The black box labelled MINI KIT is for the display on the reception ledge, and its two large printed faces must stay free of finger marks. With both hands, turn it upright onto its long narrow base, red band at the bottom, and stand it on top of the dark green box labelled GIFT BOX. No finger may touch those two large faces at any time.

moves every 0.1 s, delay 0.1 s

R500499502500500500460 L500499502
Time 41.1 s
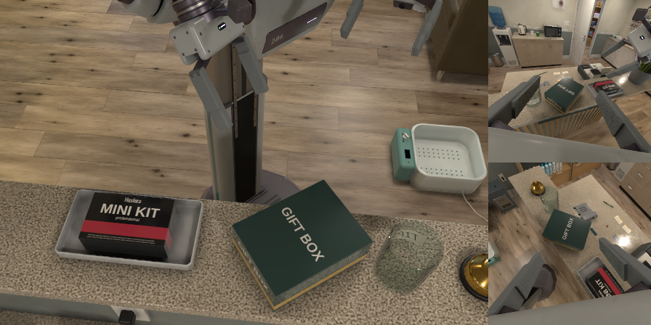C554 R499625368540580455452477415104e411580414 L551615392455533417415511551104e637610469

R496502502501502499460 L495502501501500501500
R490507501503504497460 L488507498502501503500
R480514500506508494460 L477513495505502505500
R472519499509510491460 L468518491507503507500
R466523499510513490460e474545499 L461520489508504508500
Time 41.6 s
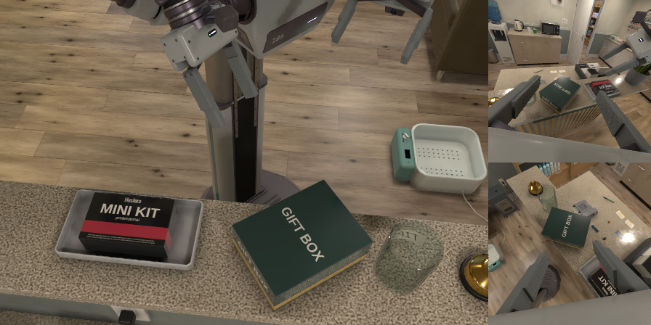C554 R495629367541580457446484418076e408585413 L546618391452534419415505553104e636611466

R464525499511513489460e475543512 L458522489508504509500
R464525500511514490460e476537524 L458522490508504510500
R465524503512514489460e479533532 L458522492509504510500
R466523503512515490460e482524539 L459521492509504510500
R465523502512515489464e485525539 L459520492509504509500
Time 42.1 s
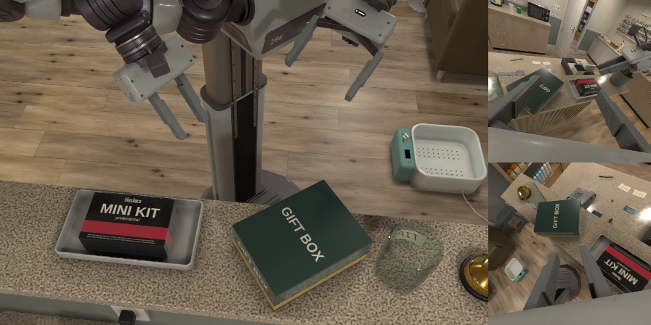C554 R478641366547580462428509431032e396605419 L526629385442537428419485557104e626618449

R464524500512515489500 L459522491509503509500
R464524500512514489500 L458521490509504510500
R464525499512514490500 L458522489509504510500
R464525500512514490500 L459521490508504510500
R465525500512515489500 L459521491508504509500
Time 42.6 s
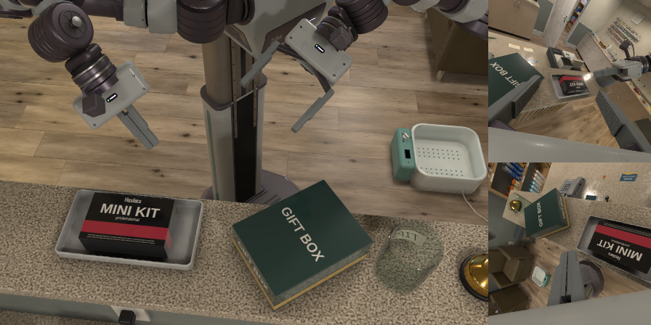C554 R460653365554577466419537456000e390620438 L505640378431537438428462558104e611633434

R465524500511515489500 L459521491509504510500
R465524500511514490500 L459522490509504510500
R464526499511514490500 L459523489509503510500
R464527498512514489500 L459524488508503509500
R464528497512515489500 L458525488509504510500
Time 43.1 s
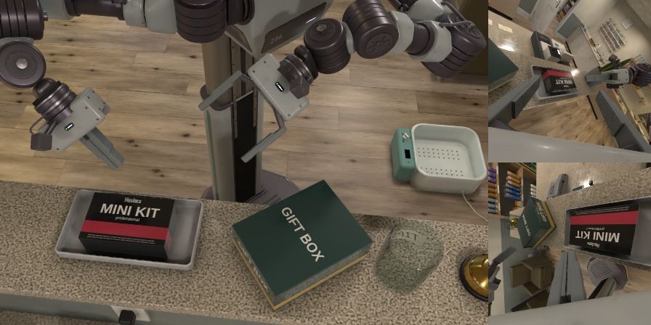C554 R445664364559574467420556481000e389626446 L487650373422534447438445556104e600646428

R464528496512515489500 L458526487509504510500
R465529496512515490500 L459526487509504510500
R468528496511513491500 L463524488507503509500
R472525496509511492500 L468522490506503508500
R478520497506508495500 L475518492504502505500
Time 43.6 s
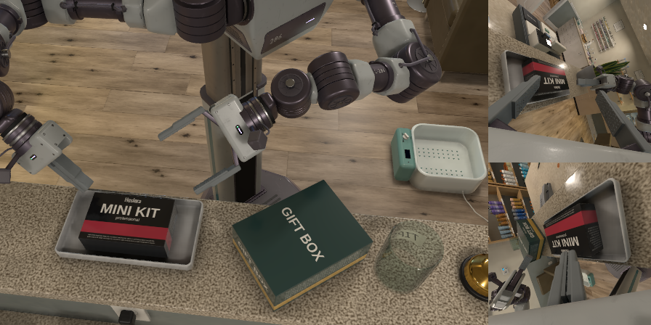C554 R429678361565569467430571511000e389631448 L468662366415528456451429550104e583660425

R483515498 L482514494503501503500
R490509500 L490508497
L496504500
L500500501
R501499501
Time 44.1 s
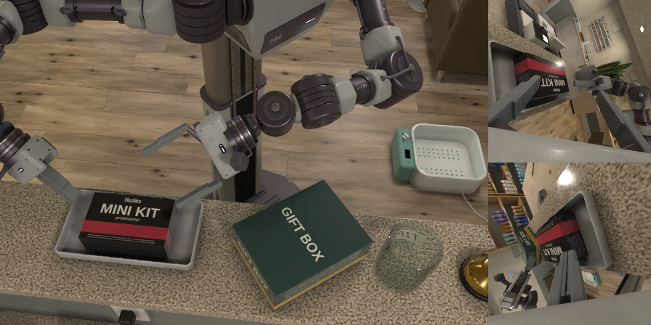C554 R422684360565568467433572517000e389632446 L461668363413527459454425548104e576665424

R500499501
hold
hold
R500498503 L500499503
L500498504
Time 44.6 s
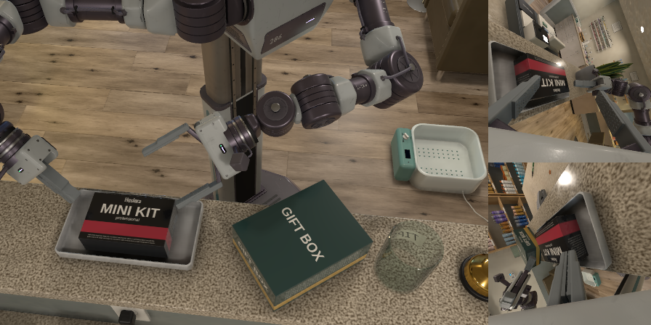C554 R422684360565568466433572517000e389632446 L461667363413527459454426548104e575664424

hold
hold
hold
R501500501 L500500501
R503504500e500509495 L500504501
R506509499e499512494 L499510501
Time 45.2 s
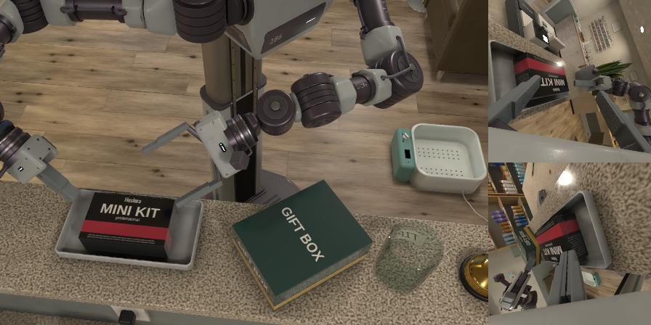C554 R422684360565568466433572517000e389633446 L461667364413527459454426548104e575665424

R506515499e501513495 L498516501
R505519500e500509496 L497520501
R503520502 L498520502
R503516502 L498516502
R502511502 L499511502
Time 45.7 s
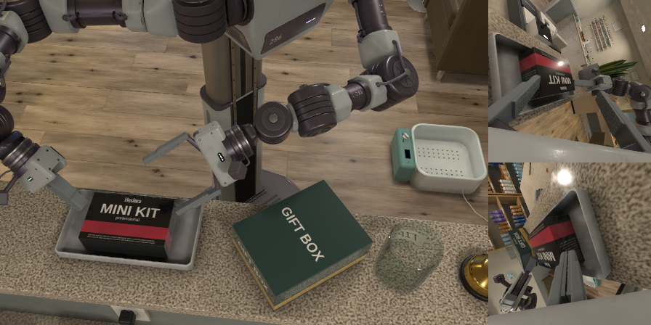C554 R424691359565568467433572517000e389637445 L460675363413527459454425548104e574669426

R503506501 L498506502
R504502501 L496502503
R505500501 L494500503e495494496
R504499502 L494499503e497490495
R504499501500500499500 Le497490495
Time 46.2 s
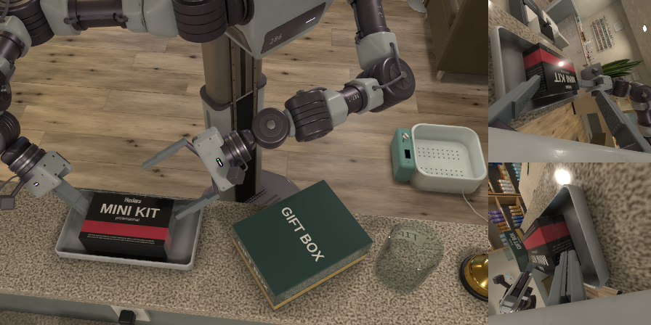C554 R426694359565568466433572517000e389639445 L459678363413527458454426548104e574670426

R503497501 L495497503
R503493501 L495493503
R503486501 L496486504
R504479502 L496478504
R504473502 L497471505
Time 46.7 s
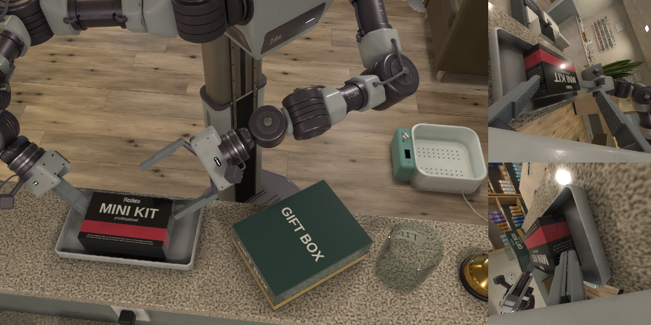C554 R426693359565568466433572518000e389638446 L458677363414528458452426548104e574666425

R504469503 L496467505
R504468502 L496466505
R504469501 L495467505
R504473501e500492495 L494471504e496478493
R505478501 L493476504e497476493
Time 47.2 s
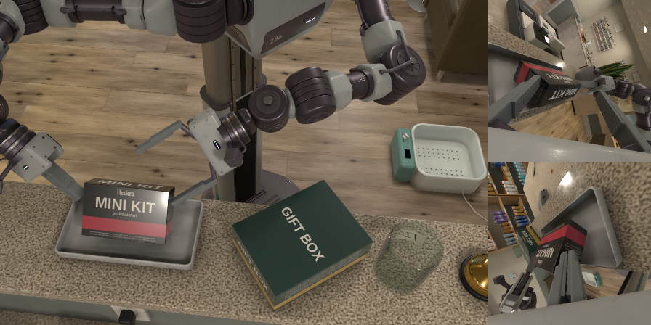C554 R426680359565568466433572518000e389632446 L459664363414528457452426548104e575658422

R505486501 L494484504e498482495
hold
hold
hold
R510492500501499499500 L500490503501501502500
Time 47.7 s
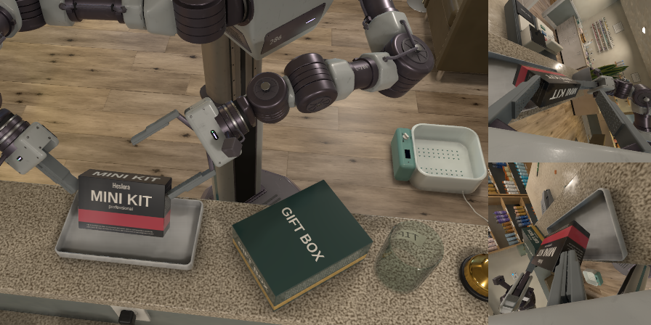C554 R426675359565568466433572518000e389630446 L458659363414529457452427548104e576651420

R516486498504498499500e500485486 L506483501504500501500
R528478496507497499500e501475479 L516474497507499501500
R537475493509497499500 L525471494509499500500
R548474490510496498500e504478463 L535470490511498500500
R555475488511496498500e506479457 L542471488512497500500
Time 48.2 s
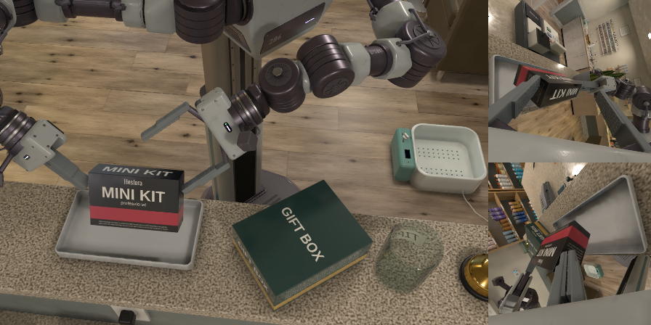C554 R435667357566571474433571523000e389623440 L467651360417535457448424539104e579644420

R559479488512496498500e508486451 L546474486512497500500
R560482488512496498500 L548478486511497500500
R561486488511496498500e513496445 L549482486511497500500
R561488487511496498500e516494445 L549486486511498500500
R562491487511497498500e520499443 L550489486511498501500
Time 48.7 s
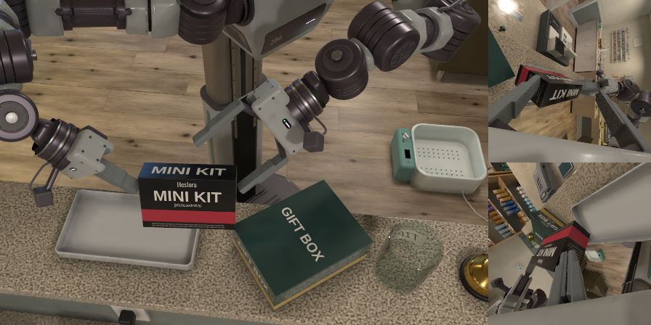C554 R460659350568573492432566532000e393617419 L491642352422546458442421520104e589629422

R561493488511497498500e524500443 L549491486510497501500
R556496489510497499500 L545493487510497501500
R550497490508497499500 L538495489509498501500
R543498492507497499500 L531497492508498501500
R533499495506498498500e525522460 L521498495506499502500
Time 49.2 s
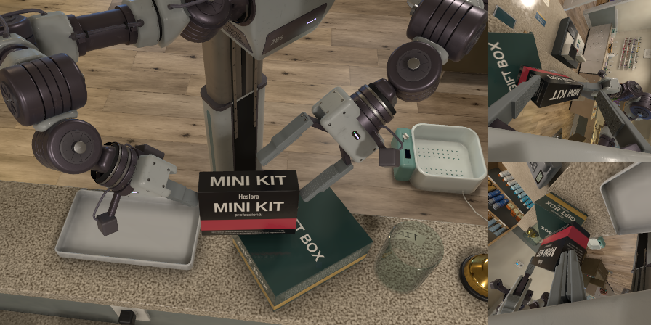C554 R484657344568573507431561539000e403617394 L515640344425555462440420503104e594619425

R523501498505499498500 L511498497504500502500
R516500500503500499500 L506499499503500503500
R515499502503499499500 L504497501502500502500
R515499502503499499500 L505498501503500503500
R516500501503499499500 L506498500503500503500
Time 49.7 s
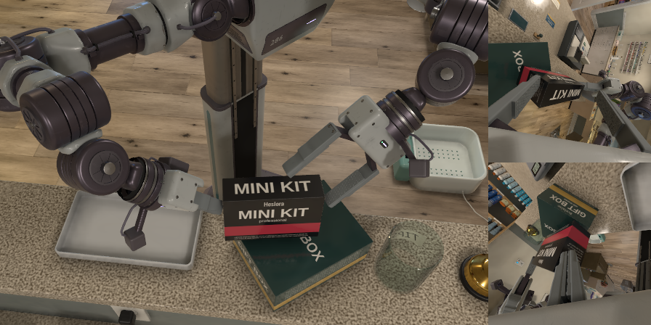C554 R493658342568572515430557542000e411617383 L523641342427559465439421496104e592613426

R516500500503499499500 L506499499503500503500
R516499499503499499500 L505499498502499502500
R516499499503499499500e511481495 L505499498503499502500
R522500498505498499500 L510502497506499502500
R528504497509497499500 L517504495510498502500e464485493
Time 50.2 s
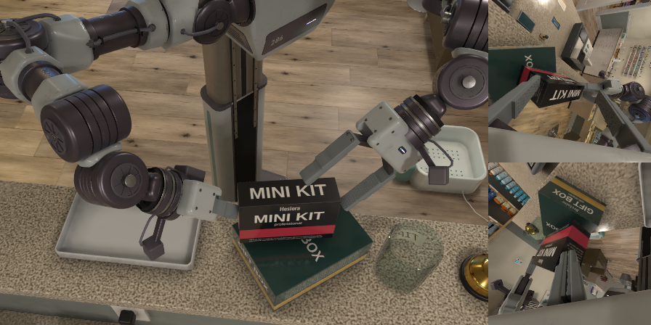C554 R499658340568571519429555544000e414611382 L529642339428561467438422490104e590610426

R528506498510497500500 L517506494510497502500e466490493
R522507498508497500500 L512506496507498501500
R513507501 L503507500504499501500
R507508503 L496508504e498508497
R503507505 L492507505e505509498
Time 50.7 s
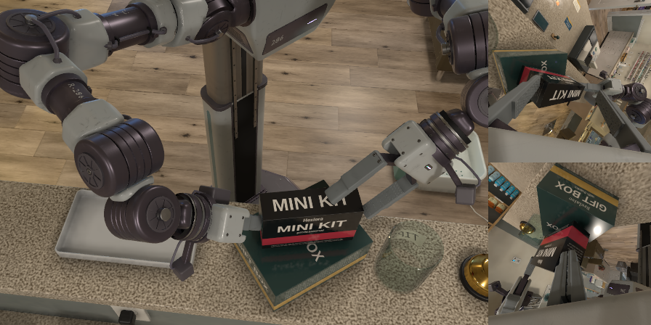C554 R507662338566569531427549547000e425603375 L538645336430566472438425479104e579605424

R503505504500500499500 L492506505e507509498
R503503503 L493503504
hold
L493500503
hold
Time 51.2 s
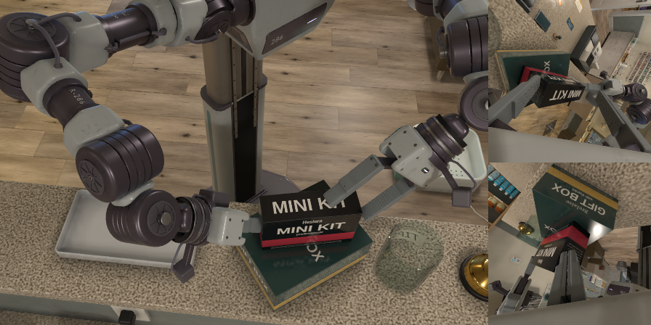C554 R507664339566568531427550547000e425605375 L537648337431566472437425479104e582606424

R503500503 L492499503
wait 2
R499499502 L497498503e505504500
R495499502 L503498504e509504501
R490498502 L510497505e513502503
R485497502499500500500 L518496507498499502500e516502504
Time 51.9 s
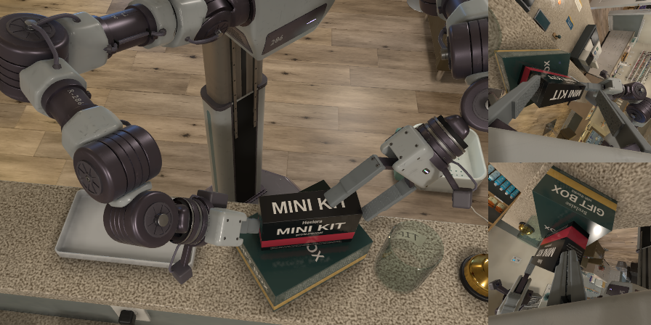C554 R505665338567568531427550547000e424605375 L539648337429565472439424479104e585606425

R479492503494500500500 L524491512494500500500e531498512
R474488505489500500500 L528487517489500497500e545498520
R474482509484500500500 L527482523485500495500e556498529
R476479512482500500540 L522479528483500494500
R481478516481499501540 L515478530483500494500
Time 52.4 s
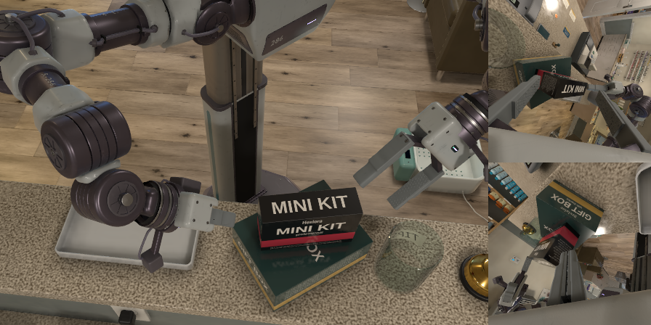C554 R496660339567571520428557540000e416607381 L549643342432563462436424490104e602605433

R484480517482499501540e478509524 L510479529483499494500
R486479520483499501540e478494533 L507479531483499494500
R486476526483500501540e475489543 L506478537483499494500
R488476531484500500540 L504477541485499495500
R491479532488500500540 L502481540488499496500
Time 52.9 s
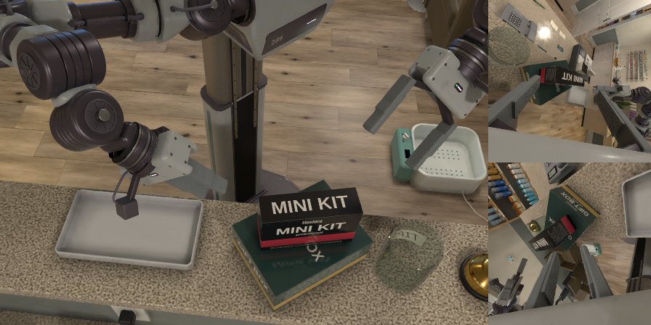C554 R489650347567575499427565521041e404610396 L554633356439557444428431509104e623606451

R494487524493500500540 L501487529
R497494512497500500540 L500495513497500499500
R499500502500500500540 L500499502
hold
L500500500
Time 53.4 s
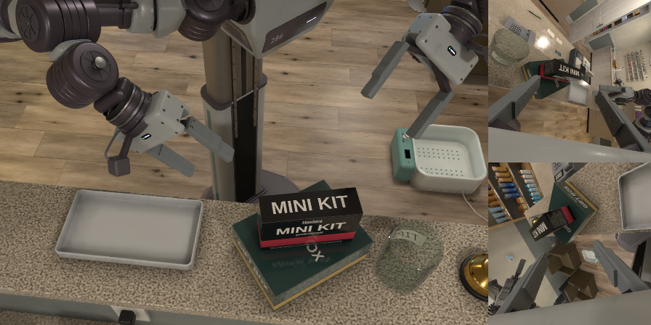C554 R486646355567574493427567516086e399609407 L554629365441553439426434514104e630606459

hold
hold
R501497506 L500498506
R501497505 L500498505
R501498504 L501499504
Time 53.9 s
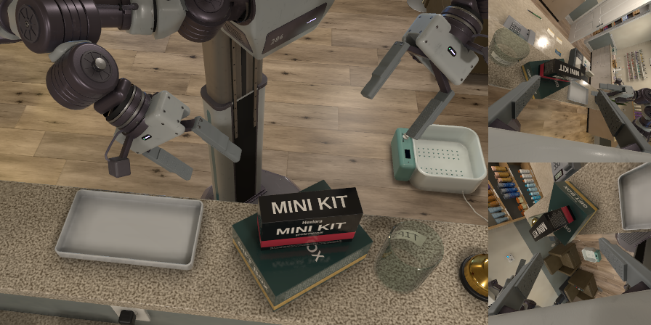C554 R487645356567574493427567516103e399609407 L554629366441553439426434514104e630606460

L501499502
hold
hold
hold
R500499503
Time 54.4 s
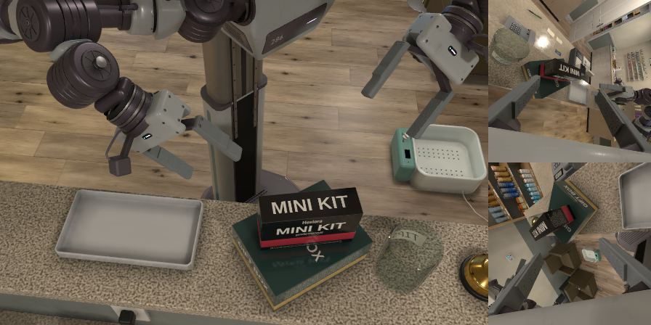C554 R487645356567574493427567516103e399609408 L554629366441553439426434514104e631606460

hold
hold
L500499502
hold
hold
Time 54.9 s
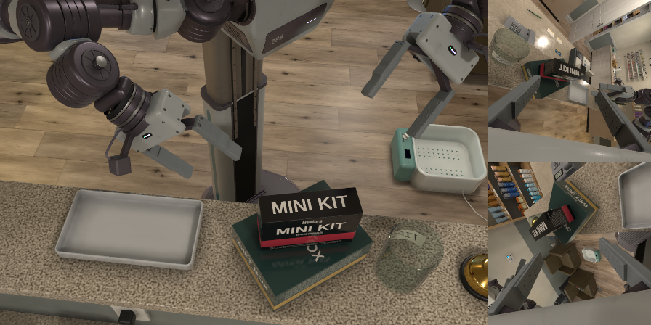C554 R487645356567574493427567516103e398609408 L554629366441553439426434514104e631606460

hold
hold
hold
hold
hold
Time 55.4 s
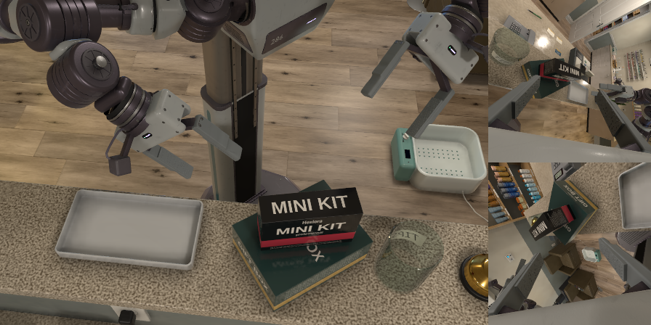C554 R487645356567574493427567516103e398609408 L554629366441553439426434514104e631606460

done
